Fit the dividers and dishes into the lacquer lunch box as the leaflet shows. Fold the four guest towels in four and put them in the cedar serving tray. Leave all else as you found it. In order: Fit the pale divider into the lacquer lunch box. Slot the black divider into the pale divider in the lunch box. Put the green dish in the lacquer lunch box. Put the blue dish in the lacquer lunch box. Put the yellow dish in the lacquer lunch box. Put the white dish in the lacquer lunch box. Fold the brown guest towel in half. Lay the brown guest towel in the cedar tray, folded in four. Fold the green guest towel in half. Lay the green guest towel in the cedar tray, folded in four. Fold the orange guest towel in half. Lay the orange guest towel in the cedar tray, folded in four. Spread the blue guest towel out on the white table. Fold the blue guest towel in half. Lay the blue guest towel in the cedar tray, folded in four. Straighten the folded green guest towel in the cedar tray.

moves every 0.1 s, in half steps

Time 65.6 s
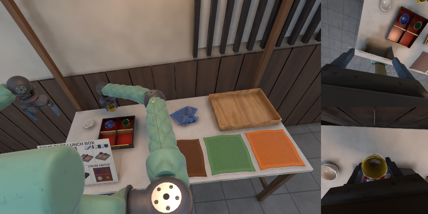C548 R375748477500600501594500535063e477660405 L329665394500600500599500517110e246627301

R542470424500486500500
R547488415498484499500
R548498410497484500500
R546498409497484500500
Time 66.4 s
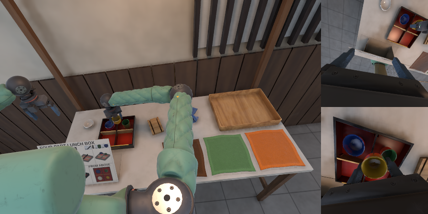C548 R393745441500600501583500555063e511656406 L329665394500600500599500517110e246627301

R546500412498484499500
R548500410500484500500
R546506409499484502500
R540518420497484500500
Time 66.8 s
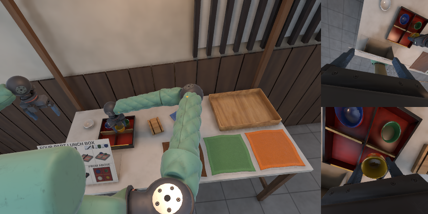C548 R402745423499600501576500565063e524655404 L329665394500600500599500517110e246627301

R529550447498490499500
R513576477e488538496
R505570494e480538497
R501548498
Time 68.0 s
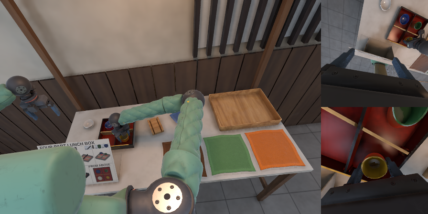C548 R406762416500600500573500568063e524663402 L329665394500600500599500517110e246627301

hold
hold
R501498498
R501502498
R503504500
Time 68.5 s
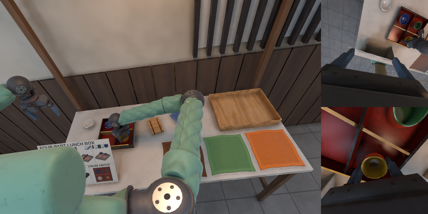C548 R406763416500600500573500568063e524664402 L329665394500600500599500517110e246627301

R503506500500498500500
R504506498
R502504497
R502502497
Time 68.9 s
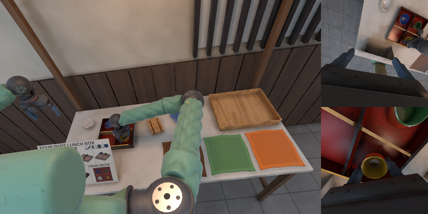C548 R406764416500600500573500568063e524664402 L329665394500600500599500517110e246627301

R501496498
hold
hold
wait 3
R502498497500500500516
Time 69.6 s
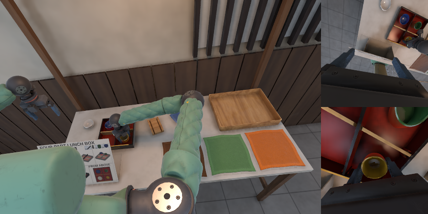C548 R406764416500600500573500569063e524664402 L329665394500600500599500517110e246627301

hold
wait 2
R503496500
hold
hold
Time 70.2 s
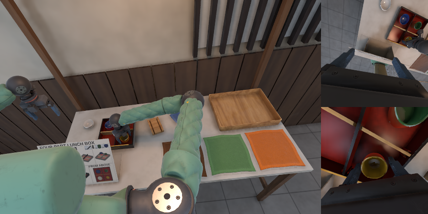C548 R406764416500600500573500568079e524664402 L329665394500600500599500517110e246627301

R501498498
hold
R501492498
R501476498
R501454498
R497432500
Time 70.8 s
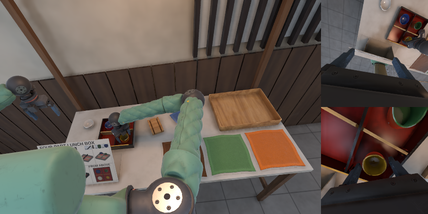C548 R406759416500600500573500569079e525662402 L329665394500600500599500517110e246627301

R486422504499502502503
R458440518499504502500
R434466529500506500500
R418488537500508500500
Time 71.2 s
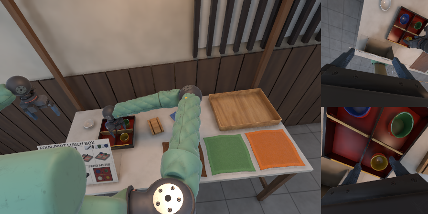C548 R397748420500600500575500567082e518657404 L329665394500600500599500517110e246627300

R416496538500508500505
R416496538500508500500
R419496538502506501503
R419496538502506501500
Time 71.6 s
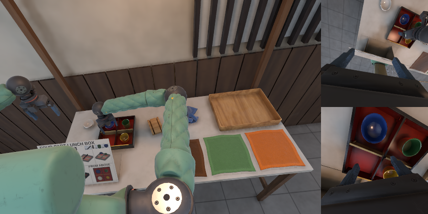C548 R379747429500600499578501562090e500659406 L329665395500600500599500517110e246627301

R420496537502508501500
R418496537502508501500
R416498538502508501505
R416498538502506501500
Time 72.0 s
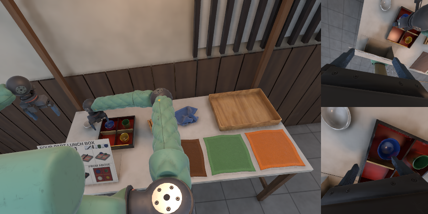C548 R361747437500600499582501558095e481660406 L329665394500600500599500517110e246627301

R416496538502506501500
R419496538503508500500
R419496538503508500505
R421494539502506501500
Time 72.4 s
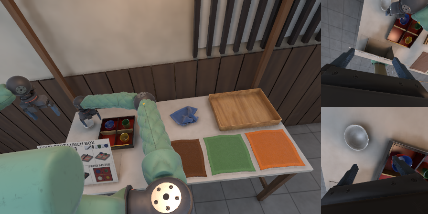C548 R343748446500600499585500553100e459662402 L329665394500600500599500517110e246627301

R422498538502506501500
R431516532502506501500
R446534524502506501500
R473540512
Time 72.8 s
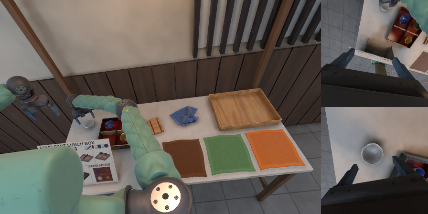C548 R328751453500600499587501550100e436665393 L329665394500600500599500517110e246627301

R496532502
R508518499
hold
hold
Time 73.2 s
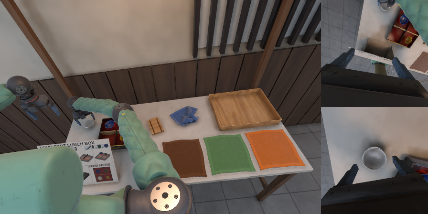C548 R327757454499600499587501549100e434668391 L329665394500600500599500517110e246627301

hold
R501506496
R502518497
R505532497501498498500
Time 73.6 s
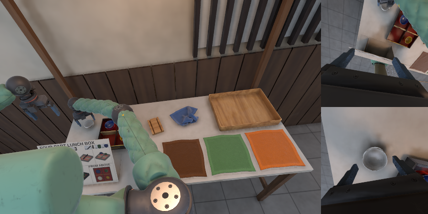C548 R326759454500600499587501549100e432669390 L329665394500600500599500517110e246627301

R507538498
R505534497
R505520497
R504506495
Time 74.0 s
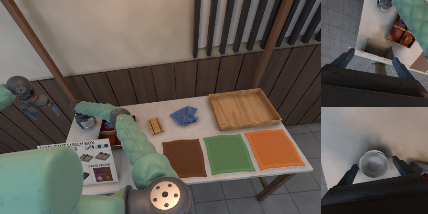C548 R327766454500600500587500550100e429673387 L329665394500600500599500517110e246627301

hold
hold
hold
R505496497502500501496
hold
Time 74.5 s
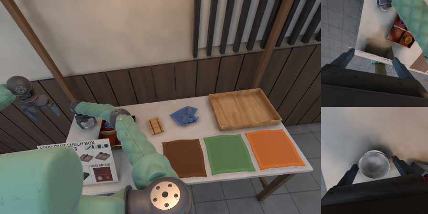C548 R327767454500600500587500550100e430673387 L329665394500600500599500517110e246627301

hold
hold
R504494495500500500496
hold
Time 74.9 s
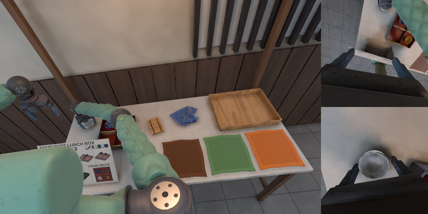C548 R327767454500600500587500550092e430673387 L329665394500600500599500517110e246627301

R502494497500500500496
hold
R504496495500500500496
hold
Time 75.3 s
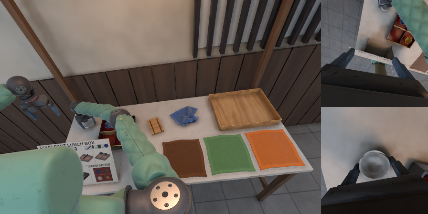C548 R327767454500600500587500550084e429673387 L329665394500600500599500517110e246627301

R505494497500500500496
hold
R505494497502500501496
hold
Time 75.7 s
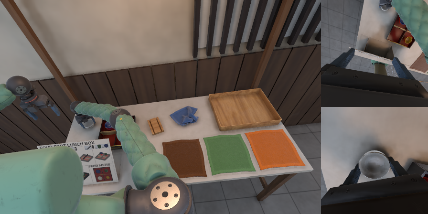C548 R327767454500600500587500550077e430673387 L329665394500600500599500517110e246627301

R505496497500500500496
hold
hold
hold
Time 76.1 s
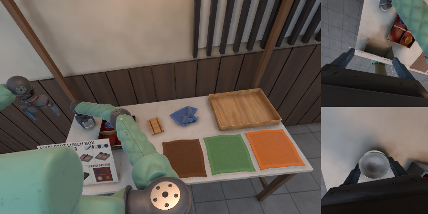C548 R327767454500600500587500550077e429673387 L329665394500600500599500517110e246627301

R502478497
R502456497
R504430498
R507416495
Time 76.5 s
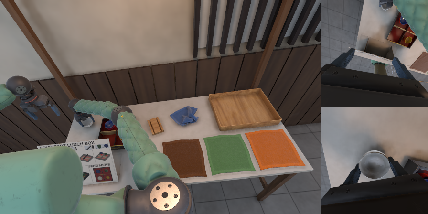C548 R327759454500600500587500550077e433669390 L329665394500600500599500517110e246627301

R520422485500498500500
R535436469500494500500
R556462455499492502500
R565484447499490502500
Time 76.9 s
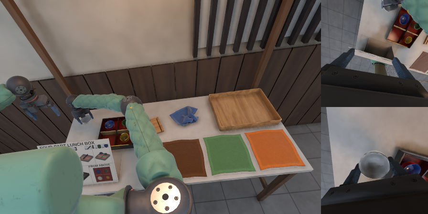C548 R333747448500600501585500553077e448661398 L329665394500600500599500517110e246627301

R571496442498488499500
R569498442498488499500
R569498442497488500500
R571498442497488500500
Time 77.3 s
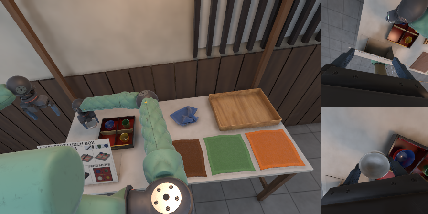C548 R348747436500600501580500560077e468660404 L329665394500600500599500517110e246627301

R573498440498488499500
R571498442500488500500
R569498442498488499500
R569502442498488499500
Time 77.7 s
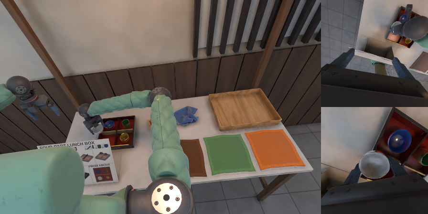C548 R362746424500600501574500567077e484658406 L329665394500600500599500517110e246627301

R567512444498488499500
R560526450500490500500
R539552467
R516570487
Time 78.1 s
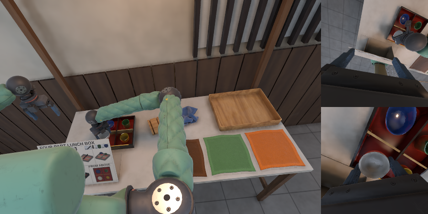C548 R374753415500600501570499572077e495661406 L329665394500600500599500517110e246627301

R504564495
R503540500500500500500
R504518498
hold
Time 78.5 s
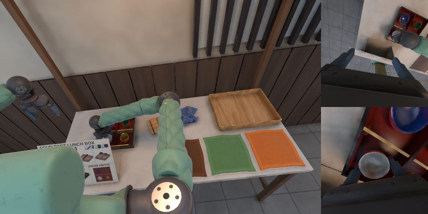C548 R374763415500600500570500572077e494667405 L329665395500600500599500517110e246627301

hold
R501496498
hold
R501500498
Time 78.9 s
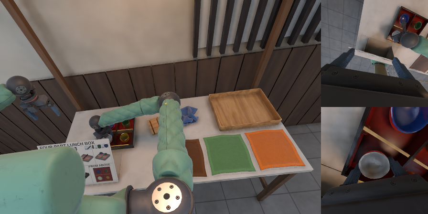C548 R374763414500600501570500572077e494667405 L329665394500600500599500517110e246627301

R503504500
R501506498499498502500
R501504498
R502504497
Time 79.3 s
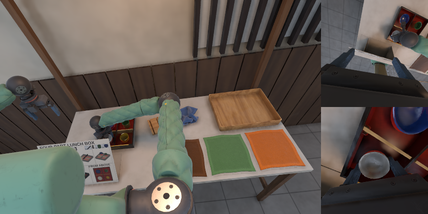C548 R374765415499600500569500572077e494668405 L329665394500600500599500517110e246627301

R502504497
R502502497
R502496497
hold
hold
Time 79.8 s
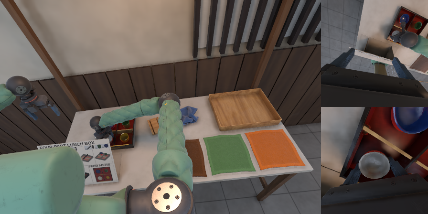C548 R374765414499600500569500572077e494668405 L329665394500600500599500517110e246627301

hold
hold
hold
R503496500500500500514
hold
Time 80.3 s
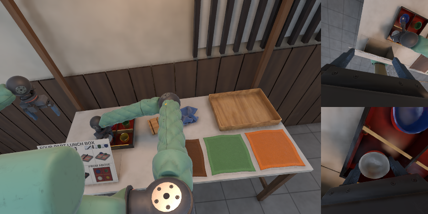C548 R374765415500600500569500572089e494668405 L329665394500600500599500517110e246627301

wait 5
R502498497
hold
R502496497
hold
hold
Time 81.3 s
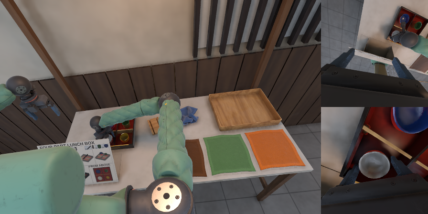C548 R374765414500600500569500572091e494668405 L329665394500600500599500517110e246627301

hold
R501480498
R501460498
R503438500
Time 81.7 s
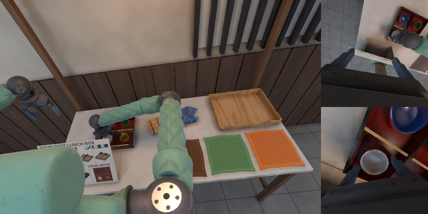C548 R374760414500600500569500572091e494666405 L329665394500600500599500517110e246627301

R506426499501502498496
R509428502501510498500
R512438504498518499496
R518456504497524500500
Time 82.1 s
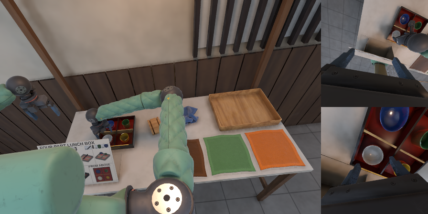C548 R376746415500600500575500566084e497658407 L329665394500600500599500517110e246627301

R522462507500528500496
R524464509500530500500
R522464507500530500496
R524466509500530500500
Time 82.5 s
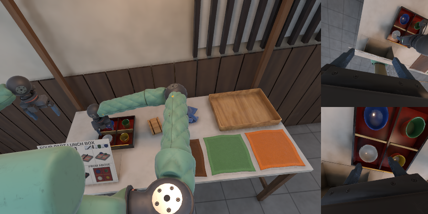C548 R380739417500600500588500547076e503655407 L329665394500600500599500517110e246627301

R522468507500528500496
R518474504500522500500
R513480503500516500500
hold
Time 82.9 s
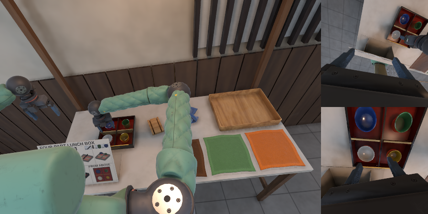C548 R383735419500600500594500534072e507653407 L329665394500600500599500517110e246627301

hold
hold
B500498500
B499494499
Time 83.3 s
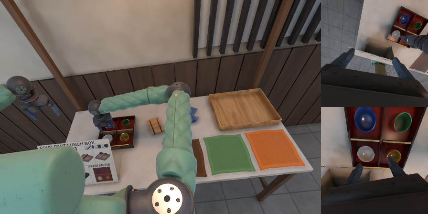C548 R383735419500600500594500534072e507653407 L329665394500600500599500517110e246627301

R506496499 B498487499
B497479498
B496472498
B495465497
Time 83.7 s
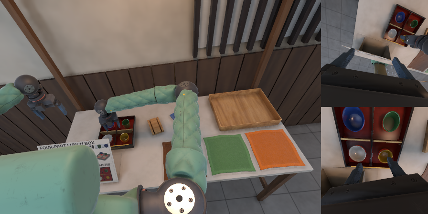C548 R395735419500600500594500534072e518653407 L341665395500600500599500516110e255627303

B495458496
B494451495
B493448495
B492442494
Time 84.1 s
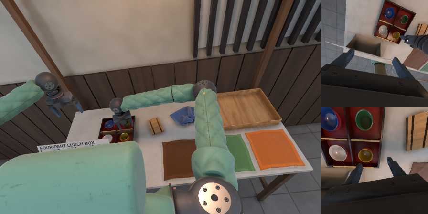C548 R419735421500600500595500532072e539653406 L364665397500600500599500515110e276627306

B491438493
B491434493
B490430493
B490430493
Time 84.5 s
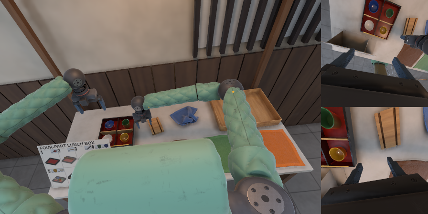C548 R451735422500600500595500530072e570653405 L396665399500600500599500513110e305627309

B490428492
R497498498 B490426492
B490428493
B490428493
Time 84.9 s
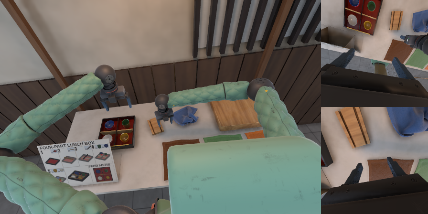C548 R486735422500600500596500528072e604653403 L430665401500600500599500510110e338627313

B490430493
B491433493
B491434493
B492440494
